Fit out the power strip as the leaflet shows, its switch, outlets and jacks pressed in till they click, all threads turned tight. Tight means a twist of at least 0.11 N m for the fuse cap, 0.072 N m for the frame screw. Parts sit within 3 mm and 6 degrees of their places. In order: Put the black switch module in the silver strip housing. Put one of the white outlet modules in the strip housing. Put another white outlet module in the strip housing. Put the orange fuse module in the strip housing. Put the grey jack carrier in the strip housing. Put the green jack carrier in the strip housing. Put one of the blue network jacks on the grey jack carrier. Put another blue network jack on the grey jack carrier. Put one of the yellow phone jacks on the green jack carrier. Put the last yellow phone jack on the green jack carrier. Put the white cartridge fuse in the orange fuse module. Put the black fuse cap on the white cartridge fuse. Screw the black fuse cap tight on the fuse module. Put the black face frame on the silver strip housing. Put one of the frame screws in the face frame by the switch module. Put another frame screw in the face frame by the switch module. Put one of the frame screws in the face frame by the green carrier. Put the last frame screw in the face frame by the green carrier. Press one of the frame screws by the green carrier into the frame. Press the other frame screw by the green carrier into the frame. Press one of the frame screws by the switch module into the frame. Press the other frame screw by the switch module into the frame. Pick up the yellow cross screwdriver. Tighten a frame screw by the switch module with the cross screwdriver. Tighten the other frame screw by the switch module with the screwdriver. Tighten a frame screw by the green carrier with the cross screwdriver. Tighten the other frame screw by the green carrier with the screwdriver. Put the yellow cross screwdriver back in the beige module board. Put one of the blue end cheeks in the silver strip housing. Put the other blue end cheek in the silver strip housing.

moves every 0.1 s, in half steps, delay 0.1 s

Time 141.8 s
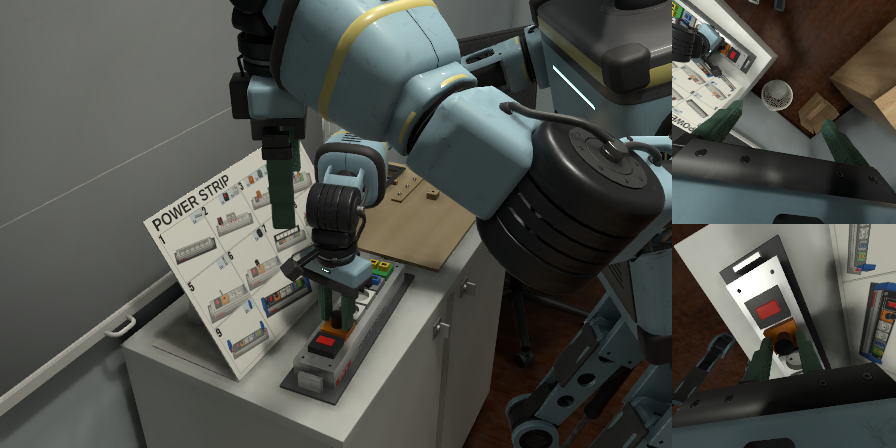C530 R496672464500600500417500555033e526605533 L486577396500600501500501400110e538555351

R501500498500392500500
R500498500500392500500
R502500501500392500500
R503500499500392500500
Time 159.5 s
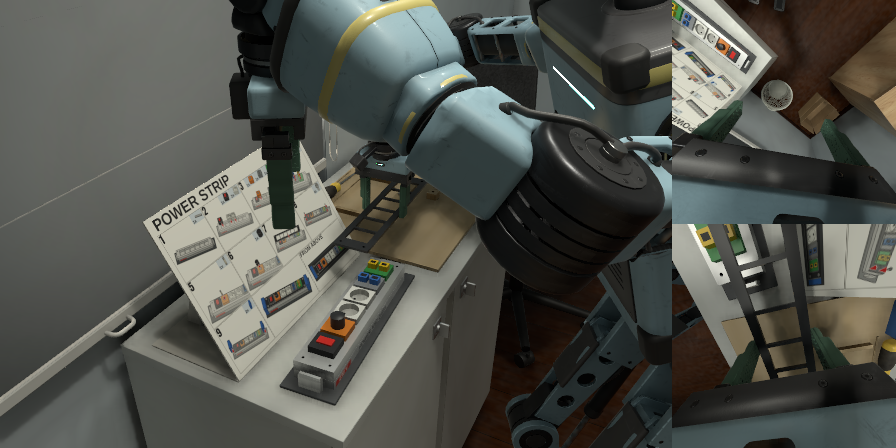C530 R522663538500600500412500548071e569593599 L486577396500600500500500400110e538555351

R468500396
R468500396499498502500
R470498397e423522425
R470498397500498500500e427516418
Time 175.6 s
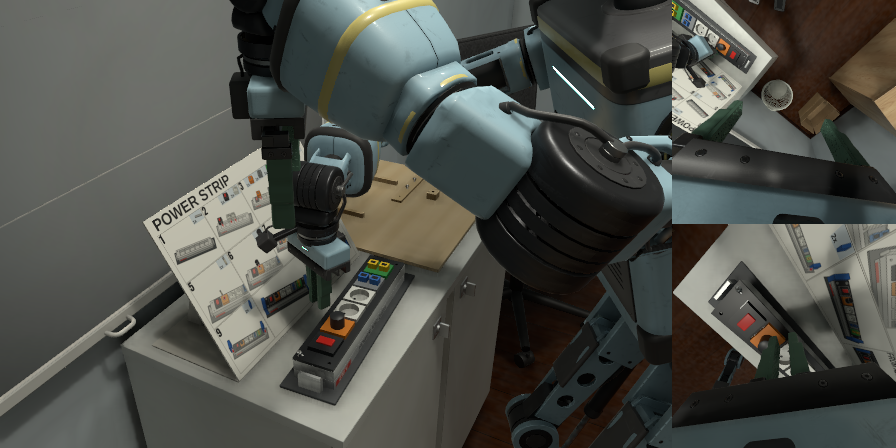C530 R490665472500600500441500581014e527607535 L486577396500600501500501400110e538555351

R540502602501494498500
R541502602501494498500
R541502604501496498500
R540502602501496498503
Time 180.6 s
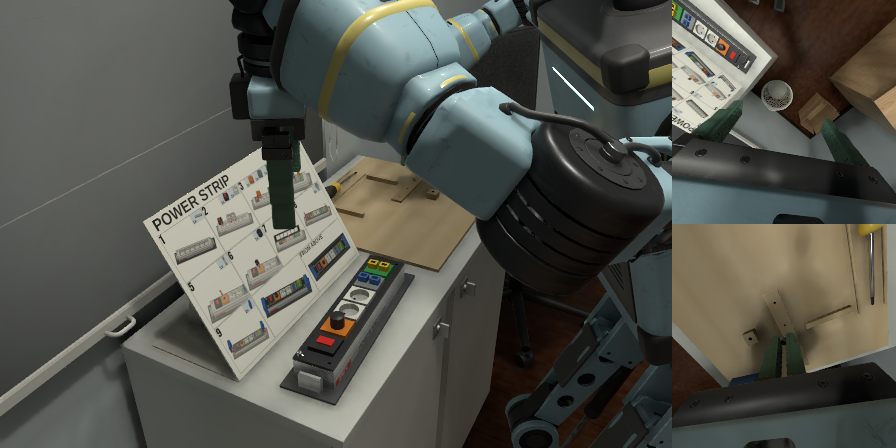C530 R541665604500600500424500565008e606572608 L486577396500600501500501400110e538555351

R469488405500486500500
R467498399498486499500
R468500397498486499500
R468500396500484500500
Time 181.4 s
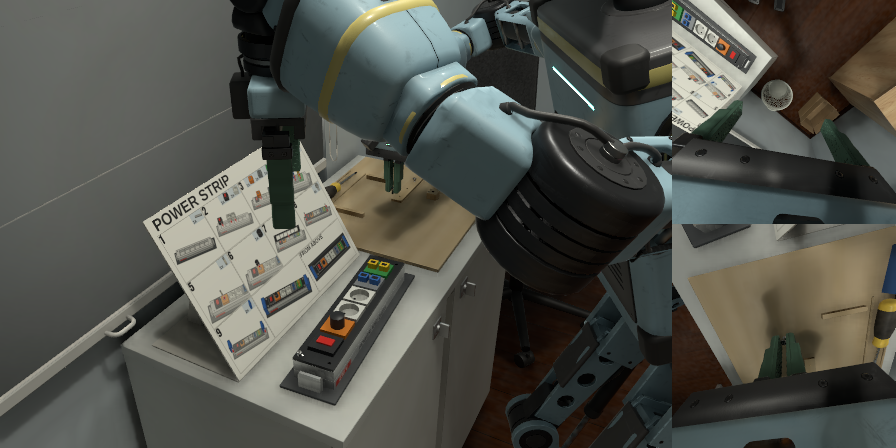C530 R528662560500600500412500547008e588585606 L486577396500600501500501400110e538555351

R469500398498486499500e416538466
R469498398500486500500e416542457
R470500397500486500500e417542451
R468498397499484502500e419536443
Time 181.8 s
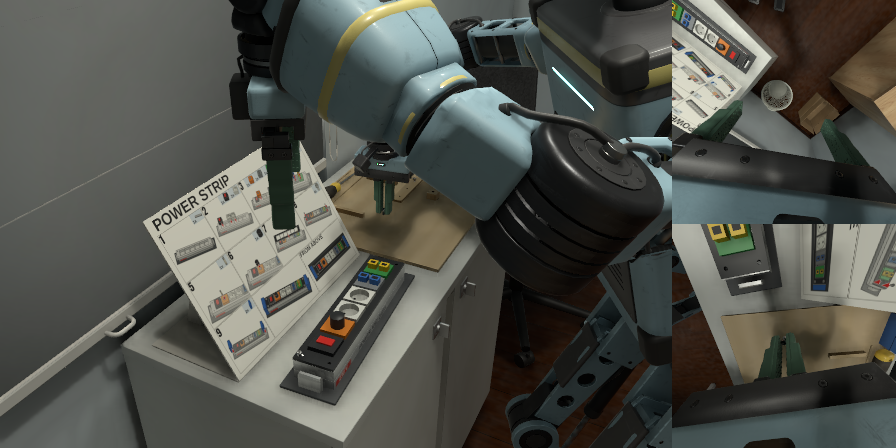C530 R521662537500600500407500537008e569594599 L486577396500600500500500400110e538555351

R470502397500484500500e420534436
R469500398500486500500
R469500398499486502500
R469500398499486502500
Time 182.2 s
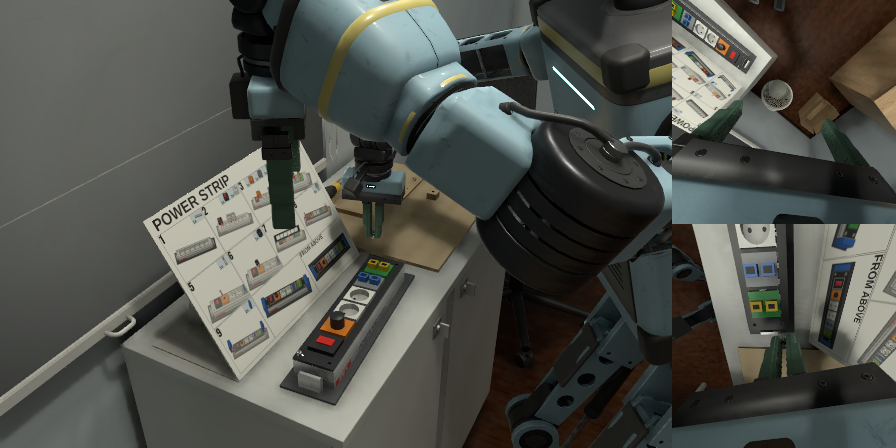C530 R514662515500600500403500526008e551602584 L486577396500600500500500400110e538555351

R470500397500484500500
R469498398500484500500
R469498398500486500500
R469500398497486501500
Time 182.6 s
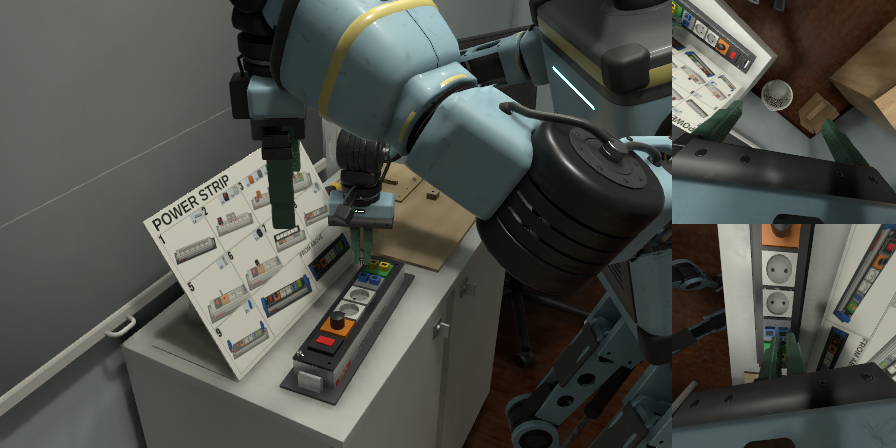C530 R507662492500600500401500515008e538606565 L486577396500600500500500400110e538555351

R468500400499486502500
R469500398499486502500
R470498397499486502500
R469498398500484500500
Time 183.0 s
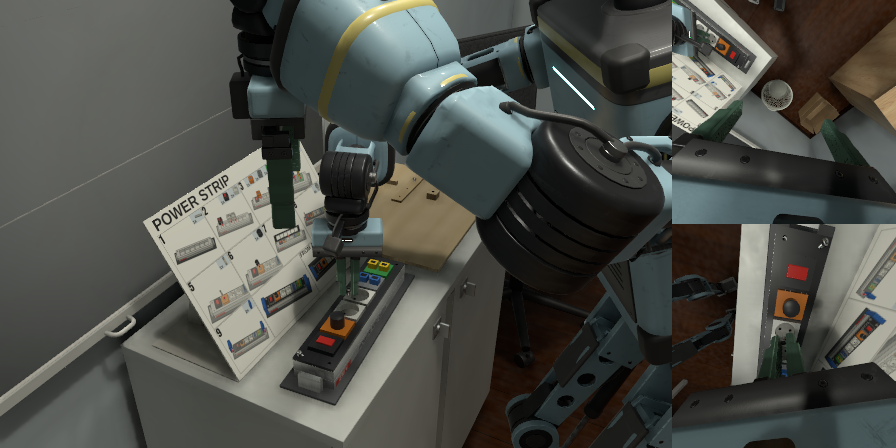C530 R501662470500600500400500504008e529607544 L486577396500600500500500400110e538555351

R468500400500484500500
R471504404499486502500
R478514427499490502500
R485526453499492502500
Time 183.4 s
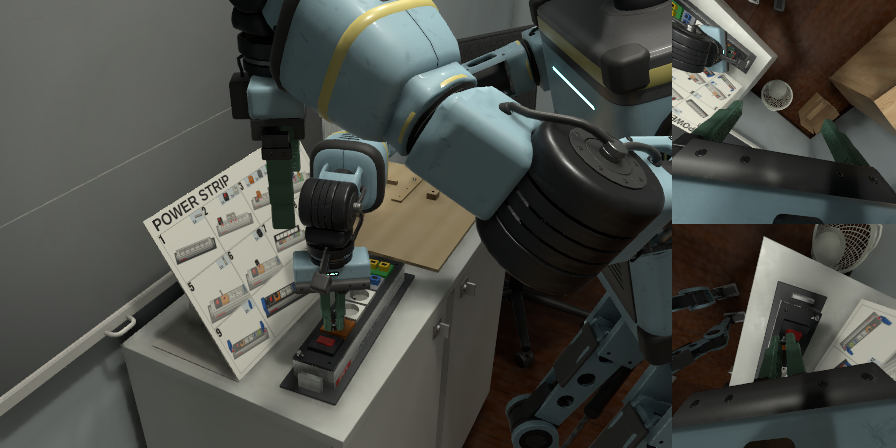C530 R494663448500600500400500493008e526604520 L486577396500600501500501400110e538555351

R493530477
R497524492
R498516499
R500510500
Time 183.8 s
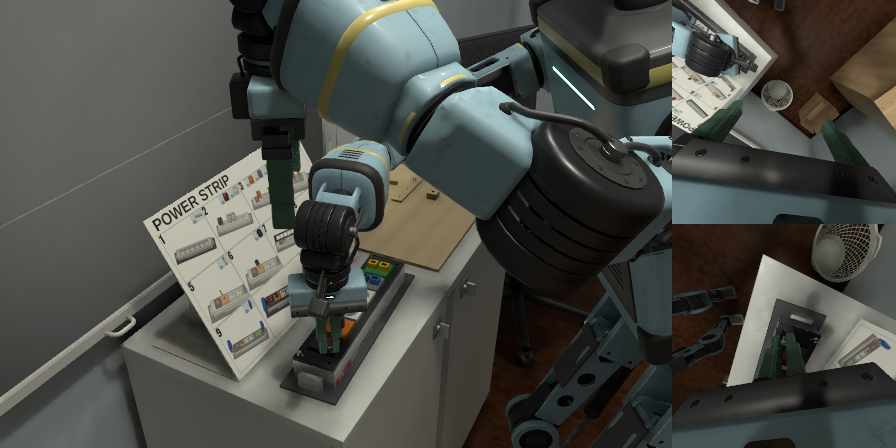C530 R493668444500600500400500491008e527606512 L486577396500600501500501400110e538555351

R502506501
R500504500
hold
hold
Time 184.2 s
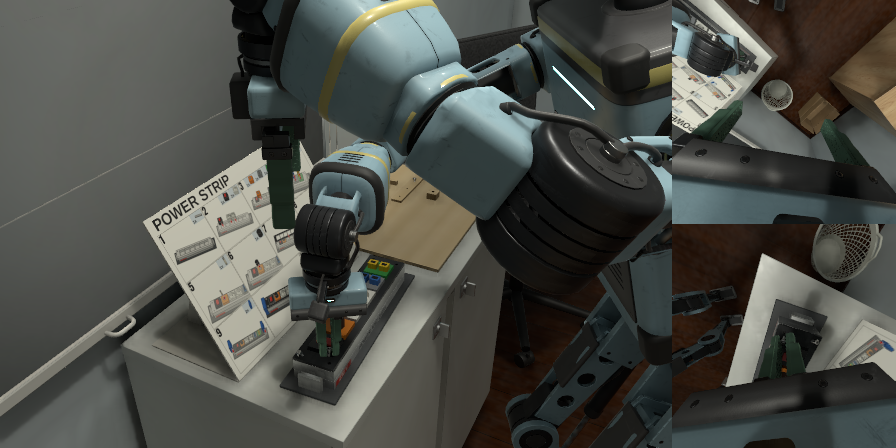C530 R493670444500600500400500491008e527606511 L486577396500600501500501400110e538555351

hold
R501506498
R501514498
R501516498
R500512500
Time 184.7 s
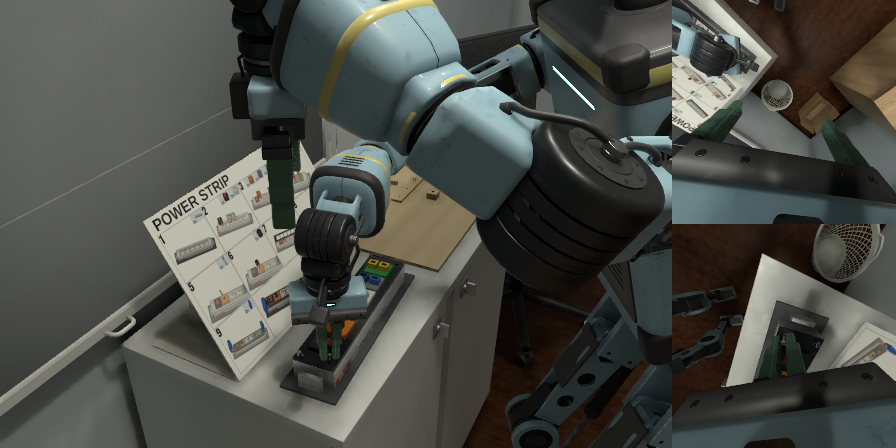C530 R493672443500600500400500491008e528607511 L486577396500600501500501400110e538555351

R500510500
R500510500
R500510500
R500510500
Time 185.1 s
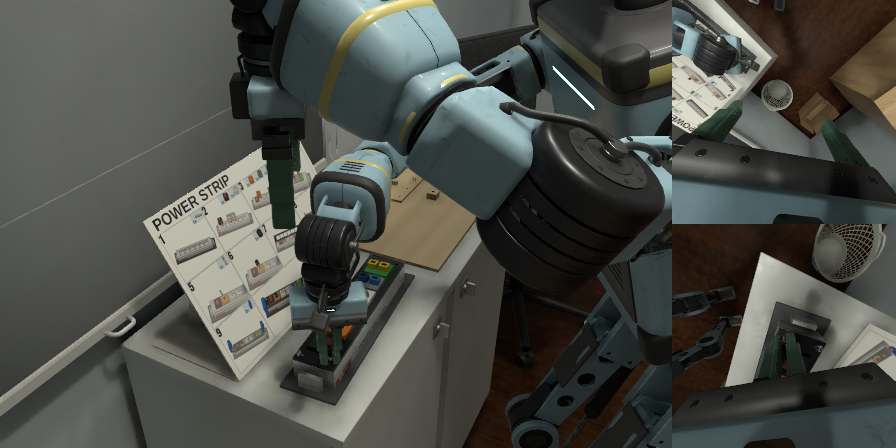C530 R493674443500600500400500491008e528608510 L486577396500600501500501400110e538555351

R500508500
hold
hold
R500504500501530498500
R500504500501558498500
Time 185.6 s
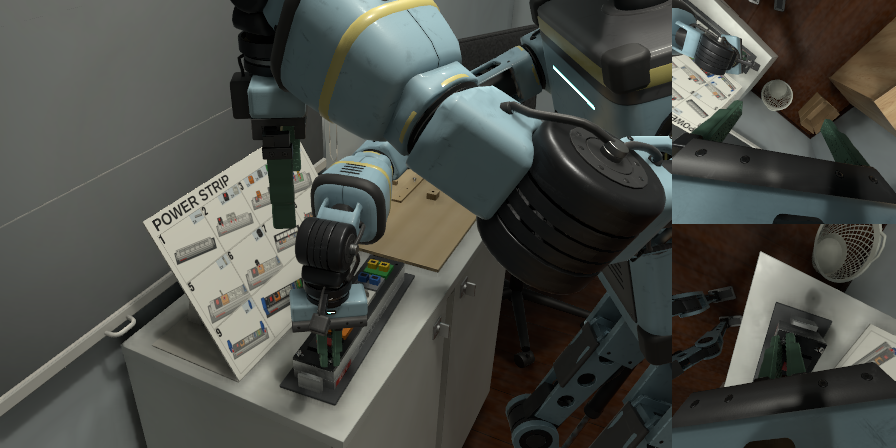C530 R493675443500600500400500491008e529608510 L486577396500600501500501400110e538555351

R500504500500568500500
R500504500500564500500
R499504502500540500500
hold
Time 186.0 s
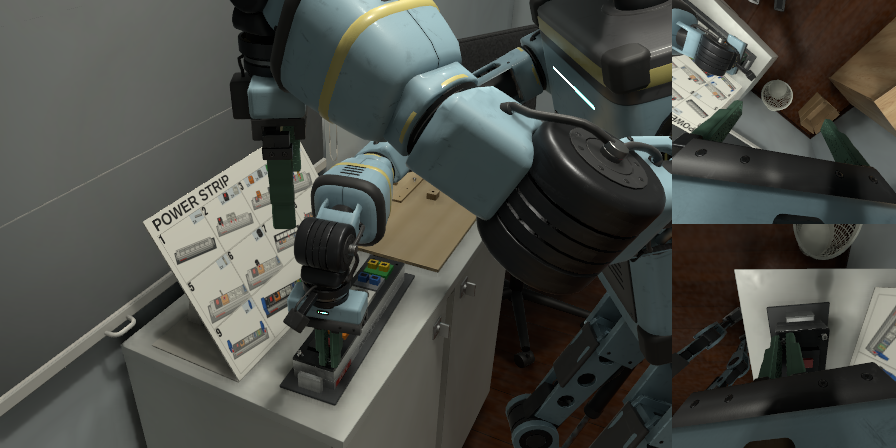C530 R493675443500600500406500535008e529610509 L486577396500600501500501400110e538555351

hold
R499502502
R500500500500502500510
R500500500500502500506
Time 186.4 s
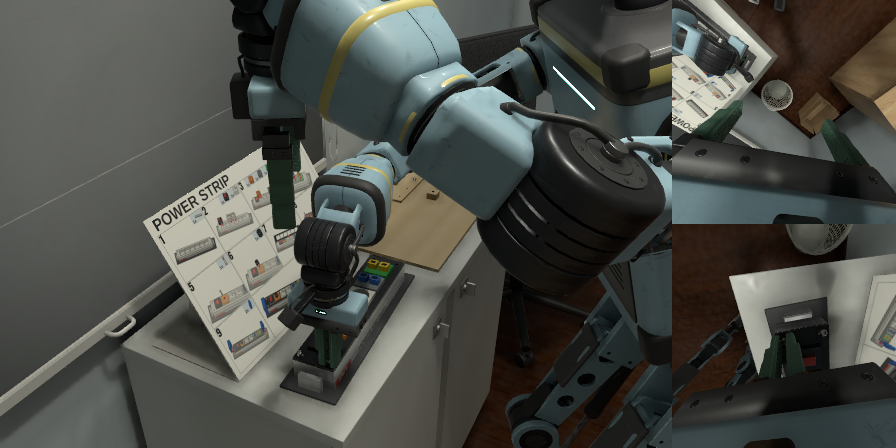C530 R493675443500600500409500541008e529610510 L486577396500600501500501400110e538555351

R500500500500500500500
hold
R500496500
R499474502
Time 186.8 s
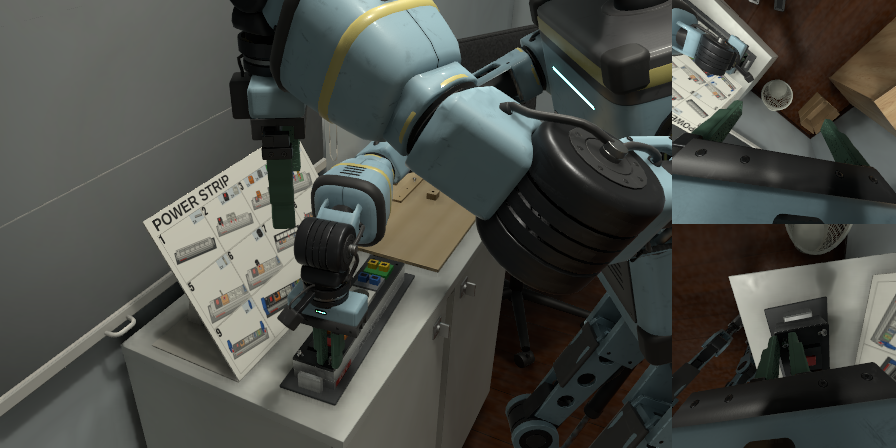C530 R493675443500600500409500541014e529610510 L486577396500600501500501400110e538555351

R501452512
R512454544500498500500
R526472579
R532486600500496500500
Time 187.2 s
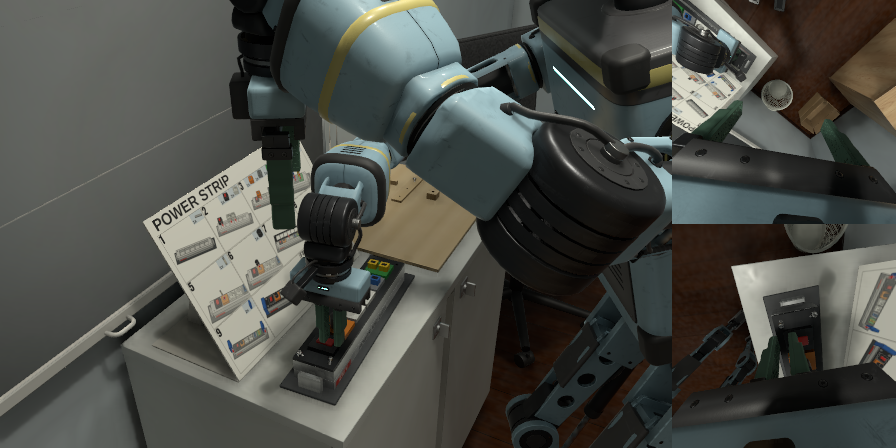C530 R495666450500600500409500541014e527608516 L486577396500600501500501400110e538555350

R533496605
R534502603501496498500
R534502603501496498500
R534502603501496498500
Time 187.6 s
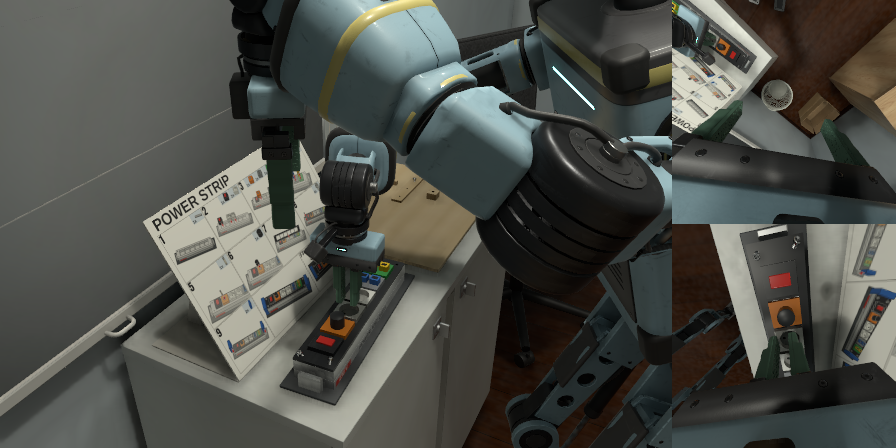C530 R502665472499600500407500538014e529609541 L486577396500600501500501400110e538555351

R533502605501496498500
R533502605501496498500
R533502605501496498503
R534500603501496498500
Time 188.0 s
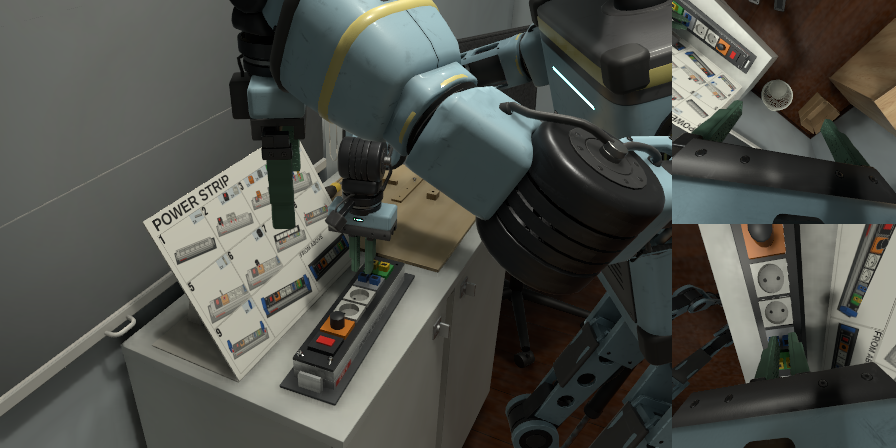C530 R509665495500600500406500535014e537608563 L486577396500600501500501400110e538555351

R534500603500496500500
R532502603500496500500
R533502605501496498500
R534500603501496498500
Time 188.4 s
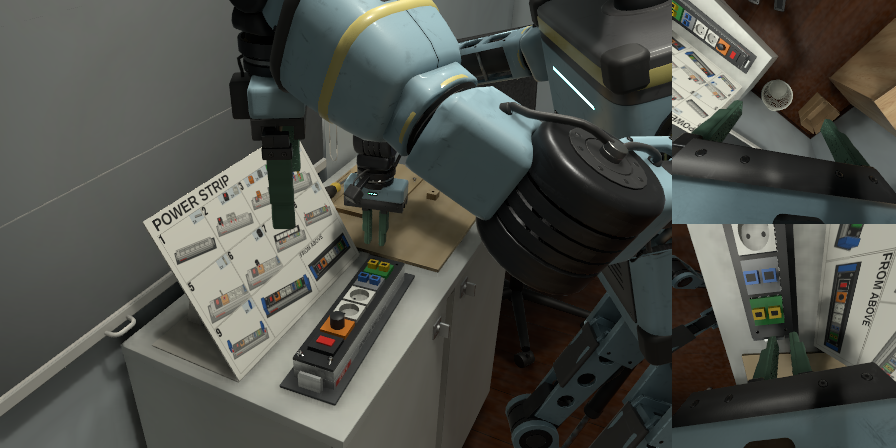C530 R517665518500600500405500532017e551603583 L486577396500600501500501400110e538555350

R534500603501496498500
R532500603500496500500
R532500604500496500500
R533502605500496500500
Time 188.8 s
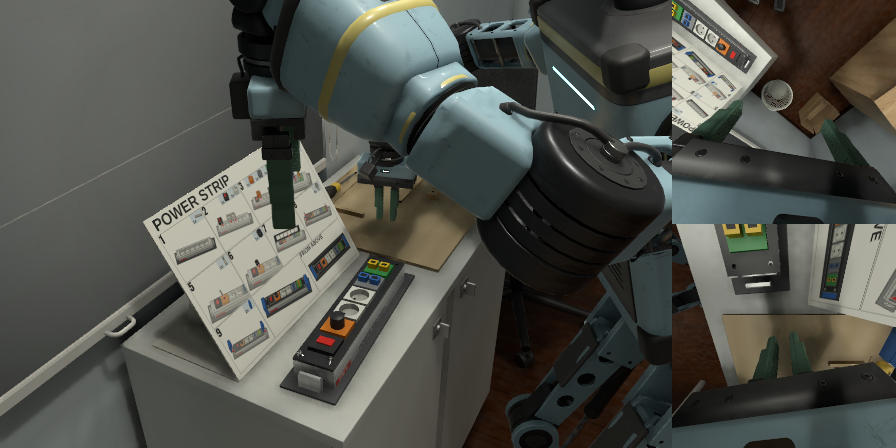C530 R524665541500600500404500529017e569595598 L486577396500600501500501400110e538555351

R535502606501496498500
R535500606501496498500
R532500603500496500503
R534500603500496500500
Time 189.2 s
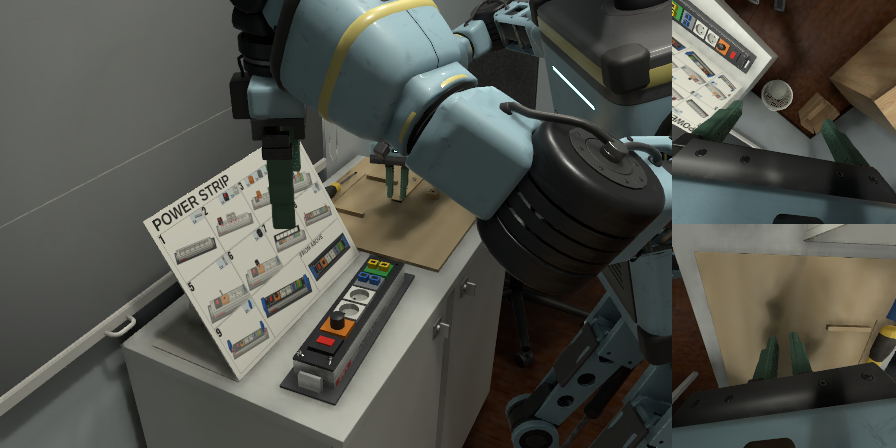C530 R532665564500600500404500526017e587585606 L486577396500600501500501400110e538555351

R534500603500496500500
R533500605501496498500
R535502606501496498500
R534502603500496500500
